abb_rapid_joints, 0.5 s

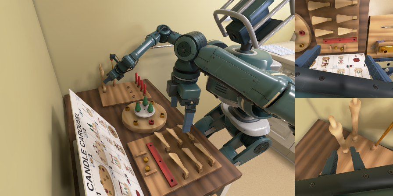R joints 111 30 -125 83 -117 65 -84, 658 -271 908, 61 -39 -70, -54 -84 0, 32. L joints 130 57 -101 103 -64 107 -132, 400 280 1063, 0 1 -100, 0 100 1, 110. Torso joints 287. Base. Camera 563 660 1388, -13 -82 -55, -99 15 2
T_ROB_R: MoveAbsJ [111.2,30.1,-125.5,82.9,-117.2,65.5,-84.5], vmax, fine, tool0;
T_ROB_R: g_MoveTo 31.7;
T_ROB_L: MoveAbsJ [129.7,56.9,-101.5,102.9,-64.0,106.7,-132.2], vmax, fine, tool0;
T_ROB_L: g_MoveTo 110.0;
Set_torso [286.6];
Set_base [0.0,0.0,0.0];

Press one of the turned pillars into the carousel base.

T_ROB_R: MoveAbsJ [103.6,29.2,-122.5,73.4,-120.1,61.6,-88.5], vmax, fine, tool0;
T_ROB_L: MoveAbsJ [129.6,57.0,-101.5,103.1,-64.0,106.6,-132.2], vmax, fine, tool0;
Set_torso [287.4];
Set_base [0.0,-0.2,0.0];
